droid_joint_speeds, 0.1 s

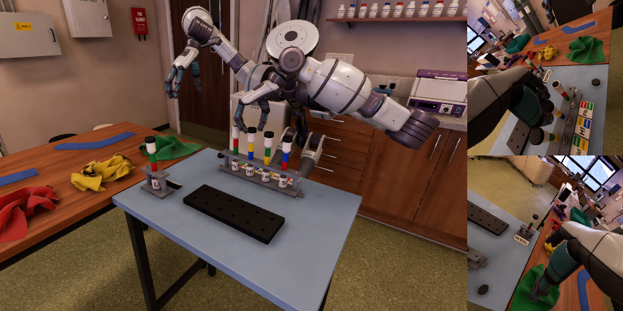R joints 20 134 36 119 102 -57 58, 658 -218 1151, 0 0 -100, 100 0 0, 119, tips 21 -14 152, 30 130 154, 6 130 155. L joints 124 50 -61 119 87 -81 25, 654 96 1065, 0 1 -100, -71 70 1, 36, tips 21 -27 153, 34 -84 155, 9 -83 155. Torso joints 285. Camera 1387 544 1374, -73 -52 -45, -59 81 1

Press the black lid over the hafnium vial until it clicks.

[0.00, 0.00, 0.00, 0.00, 0.00, 0.00, 0.00, 0.00, 0.000, 0.000, 0.000, 0.000, 0.000, 0.000, 0.000, 0.000, 0.000, 0.06, -0.03, 0.03, -0.05, 0.06, -0.06, 0.00, 0.55, 0.000, 0.000, 0.000, 0.000, -0.020, -0.001, 0.000, -0.012, 0.000, 0.000]
